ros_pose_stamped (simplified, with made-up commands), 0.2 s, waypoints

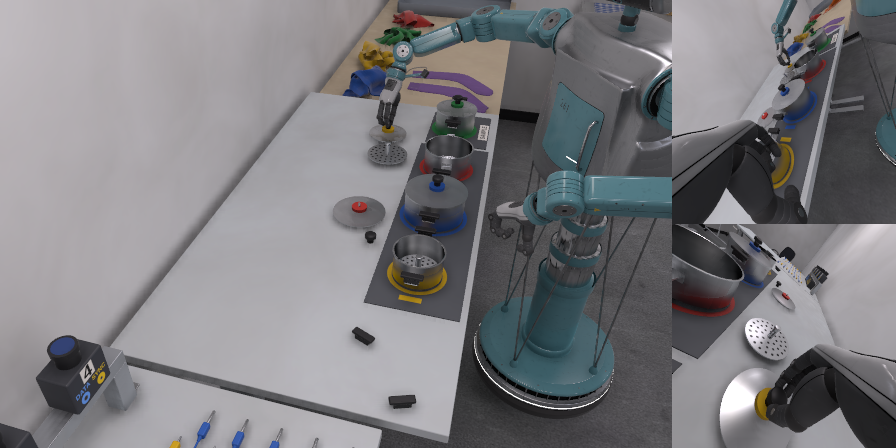R 438 -518 904, 0 0 -100, 73 68 0, 21, tips 15 28 124, 21 65 125, 4 64 125. L 441 297 1008, 0 0 -100, -35 94 0, 29, tips 16 -17 107, 16 -77 107, 6 -44 74. Base. Camera 1037 1154 1796, -19 -78 -60, -97 24 0
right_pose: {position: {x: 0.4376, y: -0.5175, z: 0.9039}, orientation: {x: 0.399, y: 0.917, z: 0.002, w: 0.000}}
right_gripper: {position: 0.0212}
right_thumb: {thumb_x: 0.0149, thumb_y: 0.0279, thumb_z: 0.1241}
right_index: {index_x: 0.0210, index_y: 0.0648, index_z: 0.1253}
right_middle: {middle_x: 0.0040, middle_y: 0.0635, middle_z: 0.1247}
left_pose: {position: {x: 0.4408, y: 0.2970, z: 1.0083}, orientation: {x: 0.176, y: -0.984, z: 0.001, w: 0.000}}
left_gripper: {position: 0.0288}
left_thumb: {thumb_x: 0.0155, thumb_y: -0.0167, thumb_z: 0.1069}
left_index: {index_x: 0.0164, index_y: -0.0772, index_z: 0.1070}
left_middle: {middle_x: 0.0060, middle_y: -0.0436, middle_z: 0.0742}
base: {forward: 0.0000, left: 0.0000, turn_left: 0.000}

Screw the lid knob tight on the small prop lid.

right_pose: {position: {x: 0.4376, y: -0.5177, z: 0.9029}, orientation: {x: 0.406, y: 0.914, z: -0.002, w: 0.001}}
right_gripper: {position: 0.0067}
right_thumb: {thumb_x: 0.0172, thumb_y: 0.0478, thumb_z: 0.1181}
right_index: {index_x: 0.0203, index_y: 0.0522, index_z: 0.1216}
right_middle: {middle_x: 0.0043, middle_y: 0.0578, middle_z: 0.1224}
left_pose: {position: {x: 0.4407, y: 0.2970, z: 1.0082}, orientation: {x: 0.176, y: -0.984, z: 0.001, w: 0.001}}
left_thumb: {thumb_x: 0.0157, thumb_y: -0.0162, thumb_z: 0.1066}
left_index: {index_x: 0.0157, index_y: -0.0778, index_z: 0.1070}
left_middle: {middle_x: 0.0060, middle_y: -0.0437, middle_z: 0.0739}
